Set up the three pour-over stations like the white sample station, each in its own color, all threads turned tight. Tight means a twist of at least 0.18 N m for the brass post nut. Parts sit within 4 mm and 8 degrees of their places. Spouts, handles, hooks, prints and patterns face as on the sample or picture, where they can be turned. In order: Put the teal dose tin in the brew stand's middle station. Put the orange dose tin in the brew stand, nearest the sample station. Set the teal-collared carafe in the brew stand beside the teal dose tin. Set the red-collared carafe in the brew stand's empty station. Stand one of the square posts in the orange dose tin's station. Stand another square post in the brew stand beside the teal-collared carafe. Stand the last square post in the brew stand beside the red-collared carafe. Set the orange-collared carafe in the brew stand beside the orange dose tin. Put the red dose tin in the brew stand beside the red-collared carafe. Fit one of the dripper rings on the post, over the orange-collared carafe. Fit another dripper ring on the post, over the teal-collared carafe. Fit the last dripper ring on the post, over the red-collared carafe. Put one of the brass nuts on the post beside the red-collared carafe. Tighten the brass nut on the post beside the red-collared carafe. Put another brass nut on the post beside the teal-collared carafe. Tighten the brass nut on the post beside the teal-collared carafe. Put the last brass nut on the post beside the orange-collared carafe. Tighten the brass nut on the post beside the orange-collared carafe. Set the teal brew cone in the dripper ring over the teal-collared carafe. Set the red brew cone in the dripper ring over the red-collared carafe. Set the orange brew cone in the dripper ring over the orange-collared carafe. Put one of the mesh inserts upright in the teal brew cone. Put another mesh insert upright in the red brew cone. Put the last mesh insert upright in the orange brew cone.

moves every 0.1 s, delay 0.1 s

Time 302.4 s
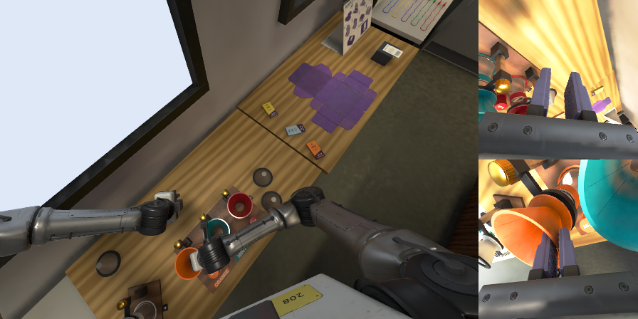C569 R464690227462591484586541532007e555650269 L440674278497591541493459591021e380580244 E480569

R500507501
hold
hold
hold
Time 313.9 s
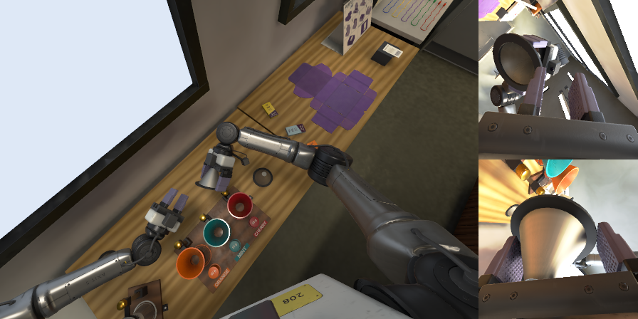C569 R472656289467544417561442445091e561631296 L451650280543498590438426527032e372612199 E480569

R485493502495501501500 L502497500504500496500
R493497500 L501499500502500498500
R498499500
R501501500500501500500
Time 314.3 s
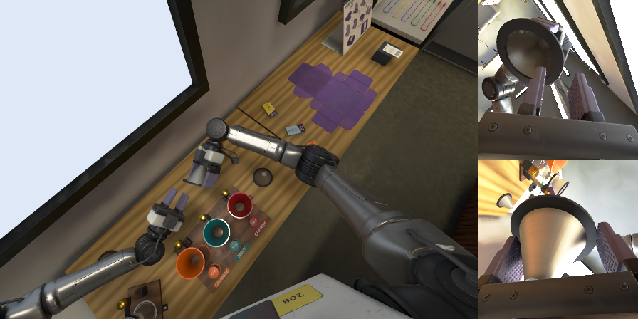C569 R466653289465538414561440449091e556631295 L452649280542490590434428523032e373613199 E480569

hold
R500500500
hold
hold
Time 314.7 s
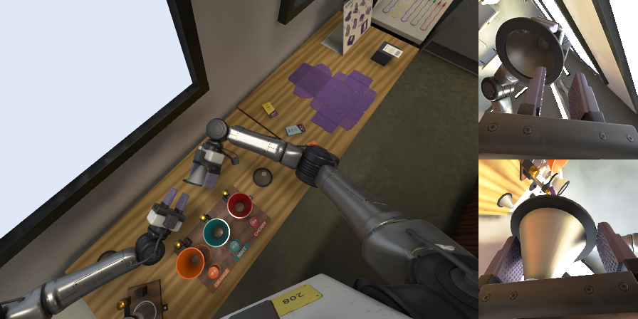C569 R466653289465538415561440448091e557631295 L452649280542490590434428523032e373613199 E480569

hold
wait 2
L502499504500500500497
L504498508500501500500
L506498513
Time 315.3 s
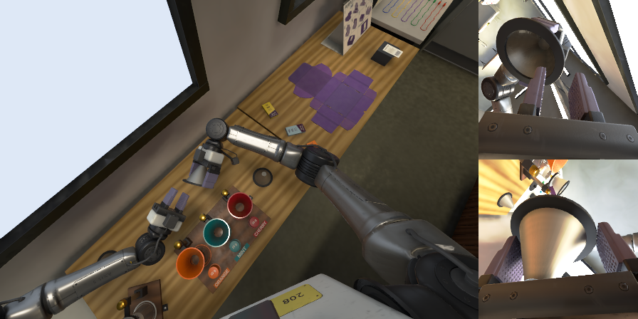C569 R466653289465538415561440448091e557631295 L452649281542490590434428523032e373613200 E480569

L507498515499501501500
L508498514
L507498513
L505499510
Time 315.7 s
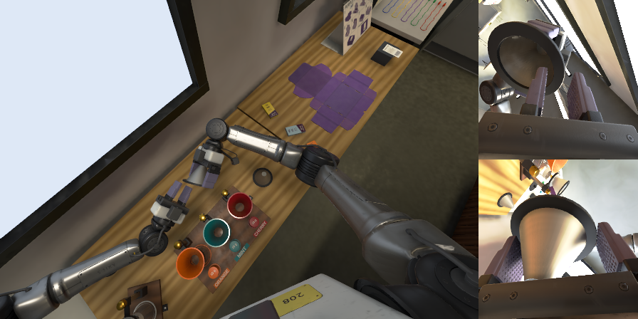C569 R466653289465538415561440448091e557631295 L455648287544491589435428524029e375615205 E480569

L503499507
hold
L501500501
hold
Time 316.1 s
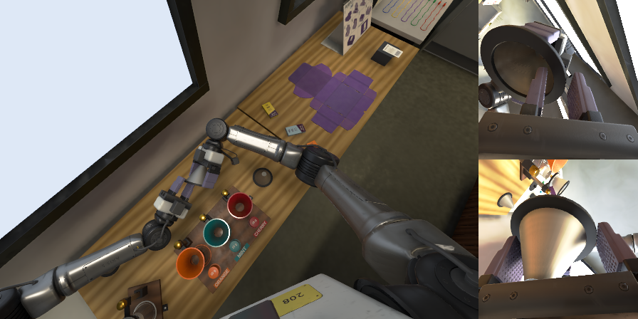C569 R466653289465538415561440448091e557631295 L457647290544491589435428524029e376615207 E480569

L500500500500500500497
hold
hold
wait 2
L500500500500500500497
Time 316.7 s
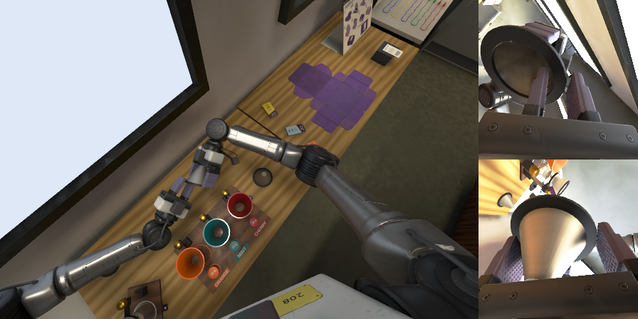C569 R466653289465538415561440448091e557631295 L457648290544491589435428524026e376615207 E480569

hold
L500500500500500500497
hold
L500500501500500500497
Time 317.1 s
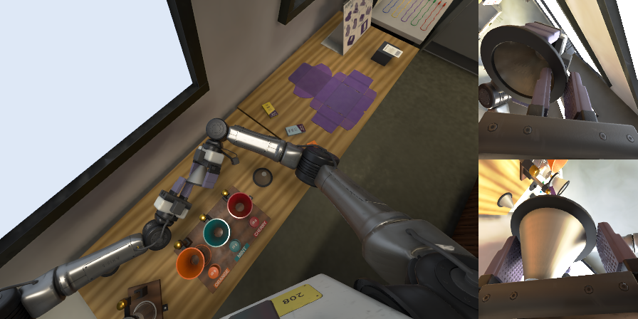C569 R466653289465538415561440448091e557631295 L457648290544491589435428524020e376615207 E480569

hold
hold
R500499500500499500497 L499500500500499500497
hold
R500500500500500500500 L500500500500500500500
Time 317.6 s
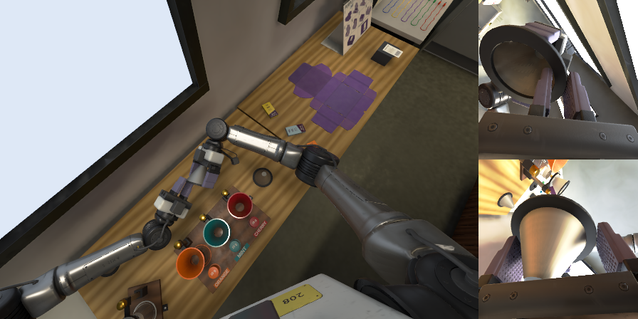C569 R466653289465538414561440448091e556631295 L457647290543491590435428524018e376616207 E480569

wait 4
R500500500500500500504
hold
hold
hold
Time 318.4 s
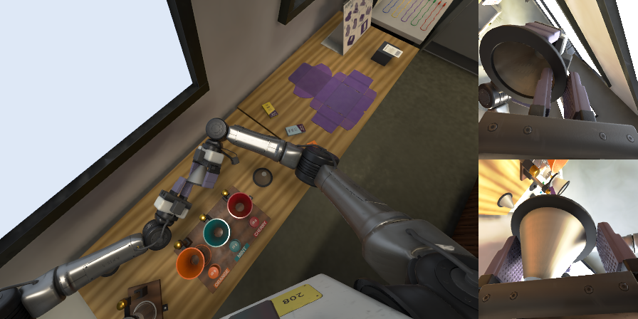C569 R466653289465538415561440448091e557631295 L457647290544491590435428524018e376615207 E480569

hold
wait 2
R502498504 L500500500500500500496
R504495509
R507492518
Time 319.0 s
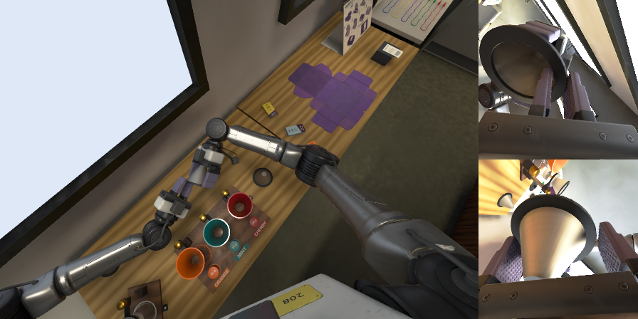C569 R466653290465538415561440448094e557631295 L457647290544491590435428524018e376616207 E480569

R510489526
R512485530 L500501499499500500500
R512482530 L501501498496500501500
R508477520e504484513 L503502496492500502500e497494501
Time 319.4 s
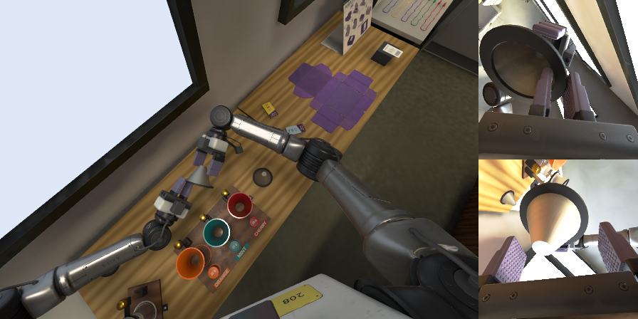C569 R470648300465538415561440448094e558627299 L457648290544491590435428525018e376615206 E480569

R504472509 L505503494489500503500
R501480503 L506505492486500504500
L507505489484500505500
L507505489483500505500
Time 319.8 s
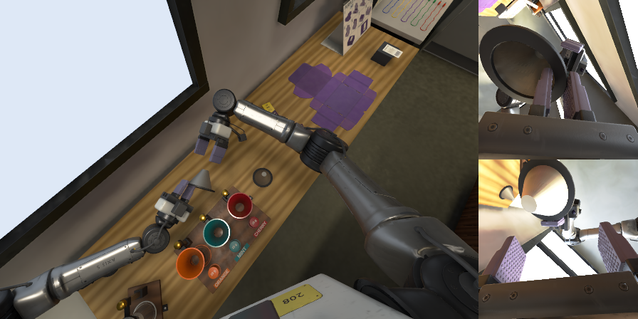C569 R473639305465539415561440448094e559622303 L459649287543507590438430536018e375613207 E480569

L507505489482500505500
L507505489482500505500
L507506489482500505500
L507506489482500504500
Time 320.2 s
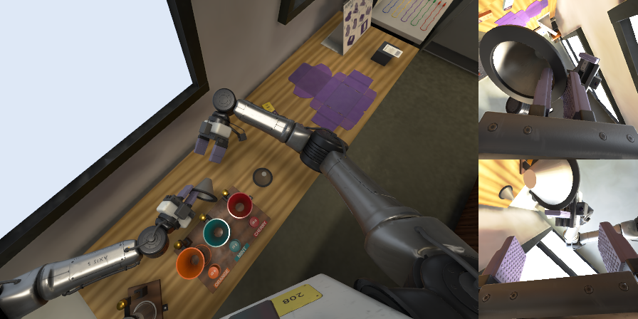C569 R473638305465538415561440448094e559622303 L462651282542533584444437553018e373607212 E480569

L507506488482500504500
L507505488482500505500
L507505488482500505500
L507505488482500505500
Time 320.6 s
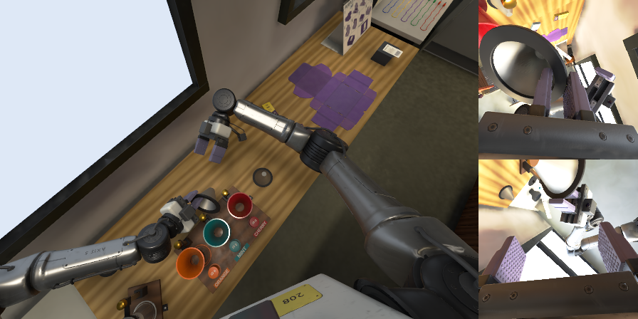C569 R472639305465538415561440448094e559622303 L465654277538560571448451570018e373598224 E480569

L506505487482500505500
L506504487482500505500
L507504487482500505500
L507504487482500505500
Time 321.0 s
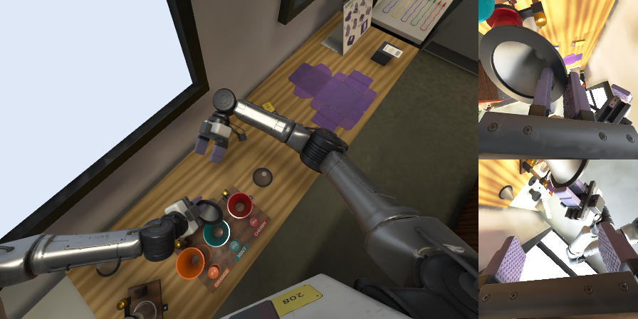C569 R472639305465538415561440448094e559622303 L468656271533579552451467581018e377592235 E480569

L507504487482500505500
L506503487482500505500
L506503487482500505500
L506505487482500505500
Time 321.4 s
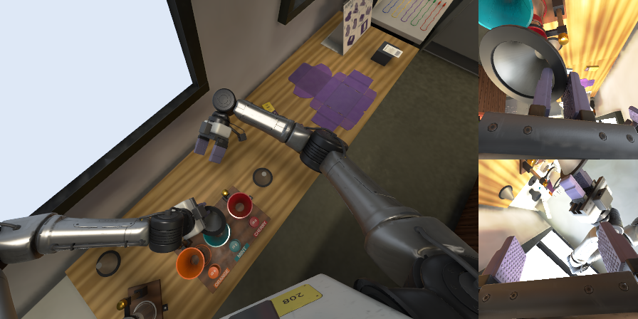C569 R473639305465538415561440448094e559622303 L470657265526592529453486587018e383586246 E480569

L505507489482500505500
L504511490482500505500
L502514492482500505500
L500518494482500505500
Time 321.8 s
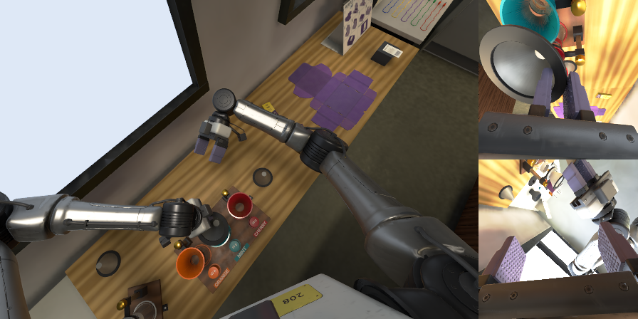C569 R472638305465538415561440448094e559622303 L472661261519598504454506588018e390583255 E480569

L499520496483500504500
L500517497487500503500
L500512498491500502500
hold
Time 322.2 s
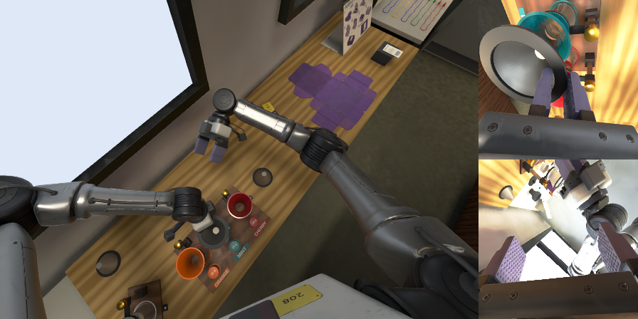C569 R473639305465538415561440448094e559622303 L472669259513597482453522585018e395585259 E480569

L500501500499500501500
L500500500e502496503
hold
hold
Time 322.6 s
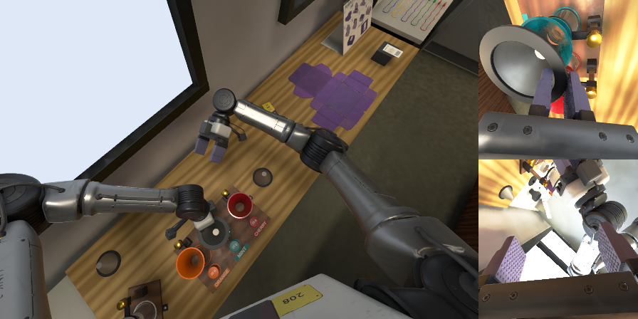C569 R473638305465538415561440448094e559622303 L472670259512597479452524585018e396585259 E480569

L499504501
L499509502
L499515503
L498520504
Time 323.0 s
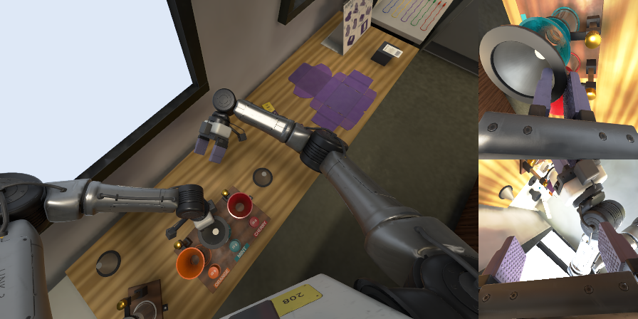C569 R473639305465538415561440448094e559622303 L472672260512597479453524585018e397587259 E480569

L499521502
L500520500
L501518498
L501515497
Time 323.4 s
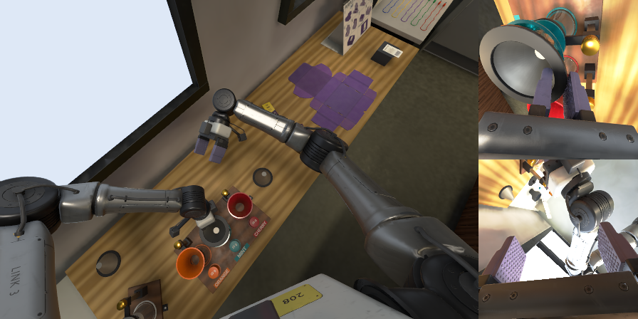C569 R473639305465538415561440448094e559622303 L471680260512597479453524585018e398591259 E480569

L502513497
L501511498
L501509499
L501507499499500500500
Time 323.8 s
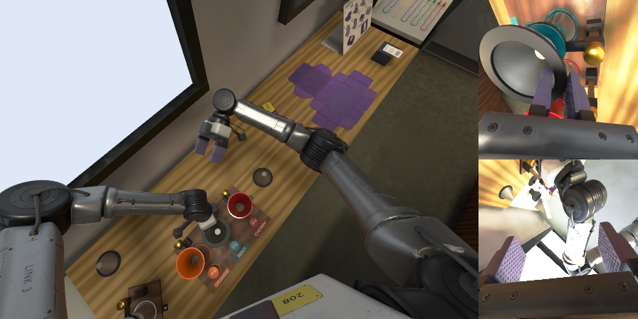C569 R473639305465538415561440448094e559622303 L472686259512597480453524585018e400595259 E480569

hold
hold
L500501499500500500514
hold
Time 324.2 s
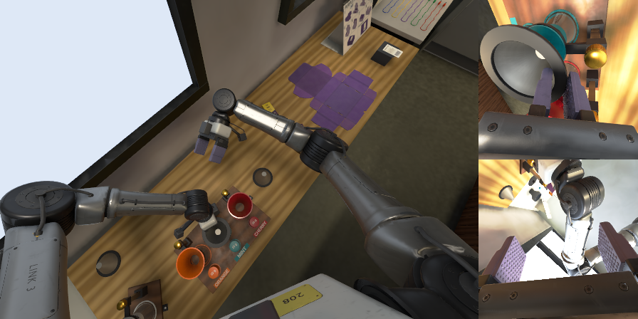C569 R472639305465538415561440448094e559622303 L472688259512597479453525585018e400597259 E480569

hold
hold
hold
hold
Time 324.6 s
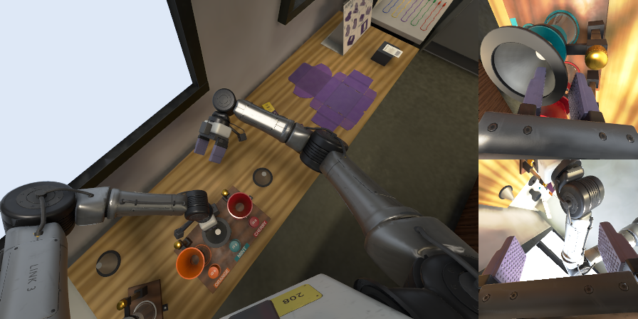C569 R473639305465538415561440448094e559622303 L472688259512597479453525585032e400597259 E480569

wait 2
R503504500501501499500 L499494502
R507510501502502497500 L498488503
R513519503504503495500 L498479504
R518526505506505493500 L498473504
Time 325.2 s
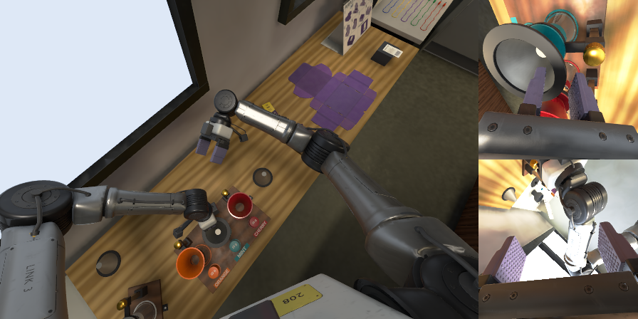C569 R474641306464540416559439446094e561622303 L472686259512597479452524585032e399595259 E480569

R525535506509506490500 L498471503
R529540507510507489500 L500475501
R531543508510508489500 L500485499
R531543508510508488500 L500495500
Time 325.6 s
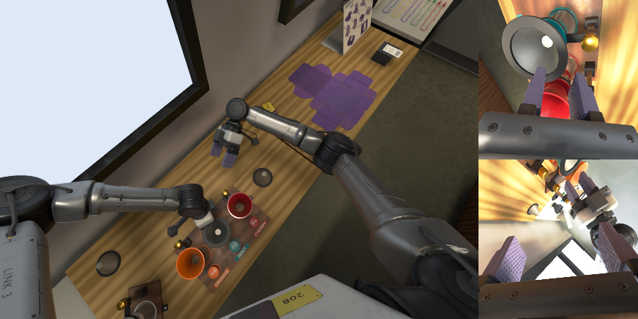C569 R484655308464555424545440435094e571624302 L471674260512597479453524585032e397587259 E480569

R531543508511508488500
R531543508511508488500e525500495
R532542508511508488500
R532542508511508488500
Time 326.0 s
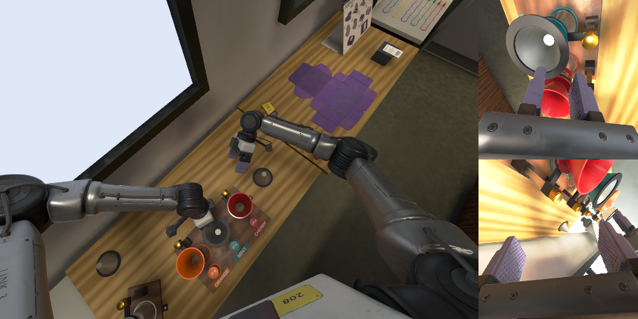C569 R499676312467574441524445420094e584626298 L471673260512597479453525585032e396586259 E480569

R532542508510508488500
R531542508510508488500
R532542508511508488500
R532542509511508488500
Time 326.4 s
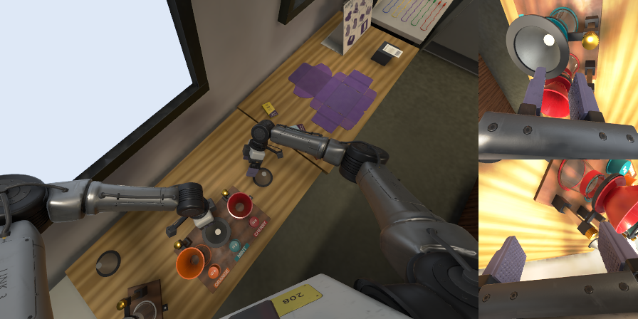C569 R511691315474585454507454411094e589627295 L471673260512597479453525585032e396586259 E480569

R532542508511508488500
R532541509511508489500
R533541508511508489500
R531540508510508489500
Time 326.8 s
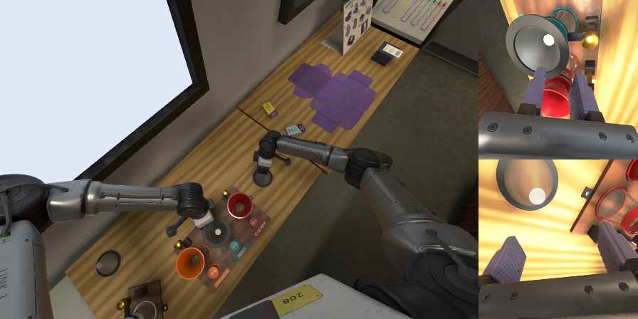C569 R525710319485595471489470405094e593629292 L471673260512597479453525585032e396586259 E480569

R522535505507506491500
R513529503505503495500
R505517502
R502505500501501499500
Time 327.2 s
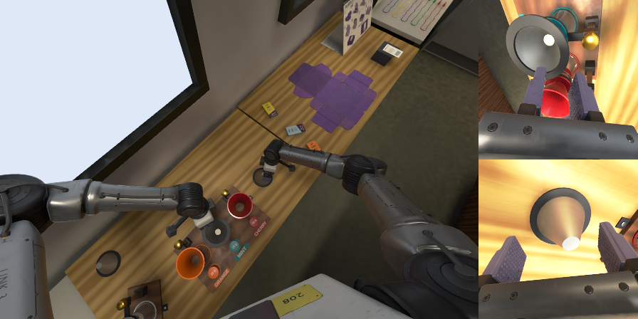C569 R535725321496598483478482404094e591633288 L471673260512597479453525585032e396586259 E480569

R500499501
hold
R499501500
R496503500
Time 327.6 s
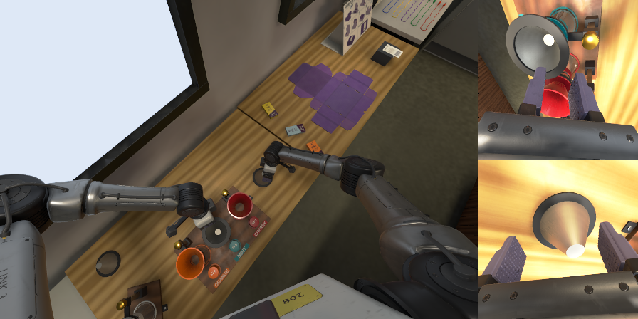C569 R536726321496599484477483404094e590634288 L471673260512597479453525585032e396586259 E480569

R493507500
R491513500
R490518500e479506500
R493520498500499500500
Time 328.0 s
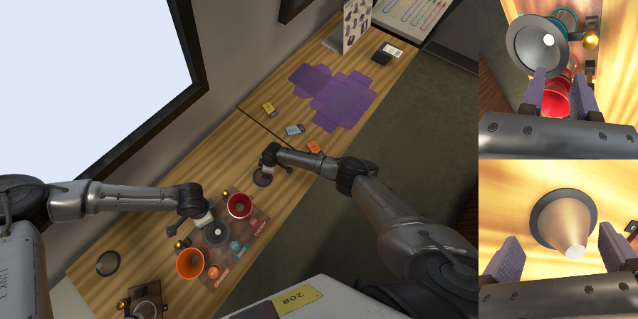C569 R533731321496599484477483404094e583636288 L471673260512597479453525585032e396586259 E480569

R497518498
R500514497
R500509498
R500504500
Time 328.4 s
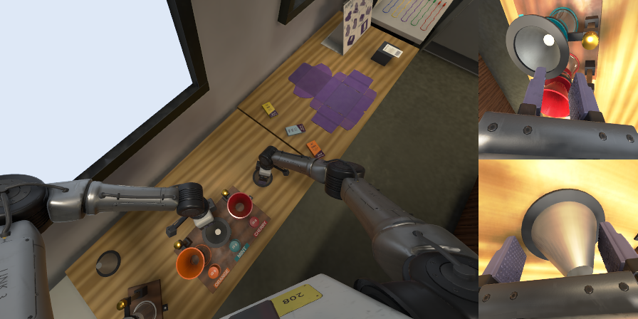C569 R531738320496599483478483404094e578639286 L471673260512597479453525585032e396586259 E480569

hold
hold
R500501500499500500497
hold
hold
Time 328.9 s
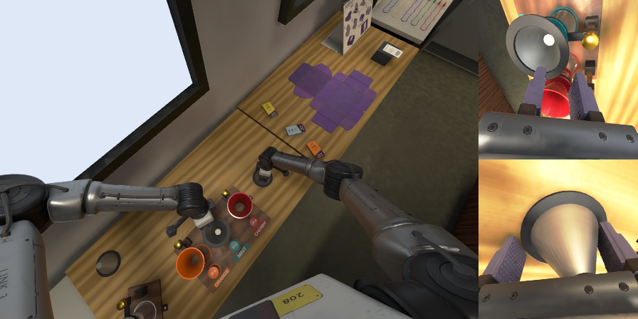C569 R531738320496599484478483404094e578639286 L471673260512597479453525585032e396586259 E480569

R500501500500500500500
R499501499500500500497
hold
hold
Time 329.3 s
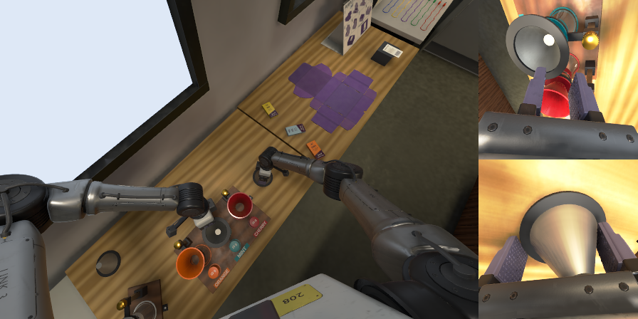C569 R531738320496599484477483404090e578639286 L471673261512597479453525585032e396586259 E480569

hold
R500495500501500501497
R499488501504499502500
R500475502508498503500
R500463502511497504500 L501499500
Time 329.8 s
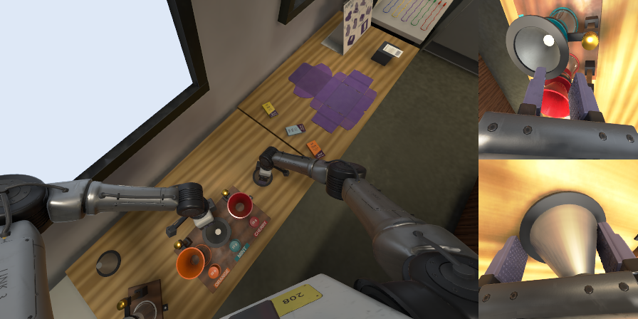C569 R531736320495599486478485403090e581638286 L471673260512597479453525584032e396586259 E480569

R500453503513497505500 L501498500499499500500
R499448502515496507500 L501497500497497500500
R497448500517495507500 L502495499493494500500
R497450497517496507500 L504493498490491499500
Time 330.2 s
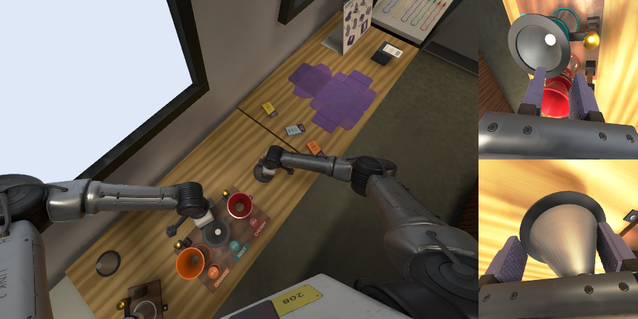C569 R531717321488599505484503401090e599630287 L471672260513596477451526583032e396586259 E480569

R495454493516496507500 L504491498488489499500
R493459489517495507500 L505489498486488499500
R492464484517495507500e520493490 L505488498485488499500
R491468479517496507500 L505488498485488499500
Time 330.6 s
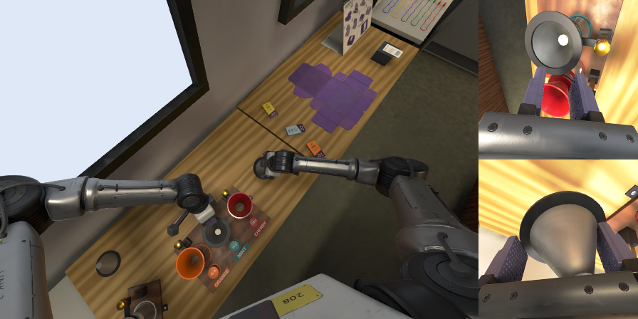C569 R528695318476592531489530405090e614624283 L474668260520590461438542566032e395587258 E480569

R490471476517496507500 L506489498486487499500
R488474474518495507500 L506489498486487499500e499503498
R488474473518495507500 L505488498485488499500
R488474473517496507500 L505487499485488499500
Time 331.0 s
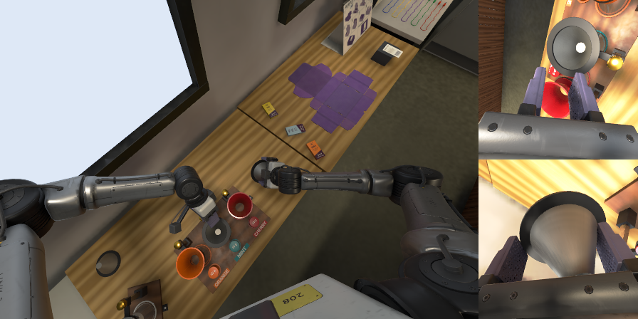C569 R524683307464578551491552415090e619626275 L476662259530579447428555543032e394588257 E480569

R488474472517496507500 L506488499485487499500
R488474472518496507500 L506488499486487499500
R488473472518495507500 L506488499486488499500
R489473472518495507500 L506488499486488499500e496504495
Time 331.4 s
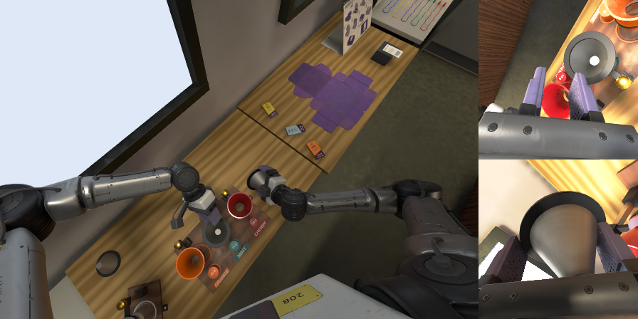C569 R519671295453558567490571431090e621631266 L478657258542566438423563515032e393591255 E480569

R489474471517495507500 L506488500485487499500e496504495
R488474471517496508500 L505487500485487499500e495505493
R488473471518496508500 L506487500485487498500e495507492
R489473471518495507500 L506488500486487498500e494512489
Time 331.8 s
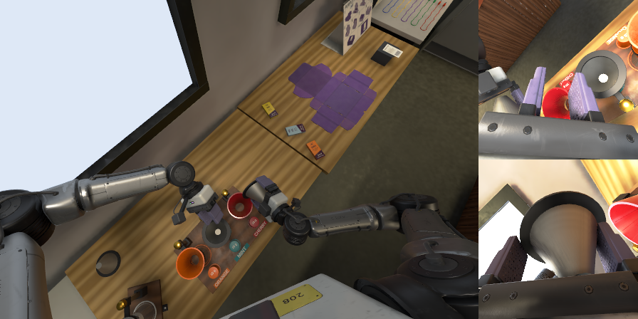C569 R514661284445537574486584447090e621634260 L481652258553553434424564490032e391592253 E480569

R489473471518495507500 L506489500486488499500e493517485
R489473471518496507500 L506487500485488499500
R489473470517496507500e492509489 L506487501485487499500
R489473471517495507500 L505488501486487499500e494510487
